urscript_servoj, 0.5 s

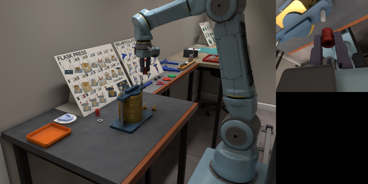R joints 4 9 -5 99 -24 85 -14, 475 -63 221, 0 0 -100, -34 -94 0, 20. Torso joints 423. Camera 4 786 483, 47 -81 -35, -86 -51 0
servoj([0.0754, 0.1567, -0.0869, 1.7359, -0.4180, 1.4892, -0.2508])
rq_move(186)
set_torso([0.423])

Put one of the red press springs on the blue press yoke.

servoj([0.0790, 0.2060, -0.0881, 1.6909, -0.4113, 1.4833, -0.2480])
rq_move(255)
